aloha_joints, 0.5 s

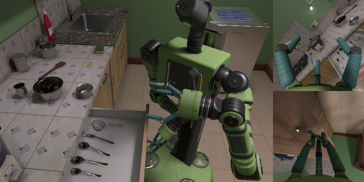R joints -12 0 -65 118 -54 -101 2, 288 -9 32, 61 -25 -75, -49 62 -61, 18. L joints 48 33 -4 127 -86 70 -20, 433 70 509, 34 -94 -7, -91 -31 -30, 102. Torso joints 642. Camera 832 365 924, -58 -52 -62, -66 75 0
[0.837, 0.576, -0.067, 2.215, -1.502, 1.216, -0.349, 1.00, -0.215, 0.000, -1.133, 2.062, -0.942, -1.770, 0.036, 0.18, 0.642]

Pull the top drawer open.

[0.843, 0.575, -0.072, 2.217, -1.507, 1.216, -0.341, 1.00, -0.255, -0.112, -1.275, 1.950, -0.979, -1.810, 0.189, 0.00, 0.641]
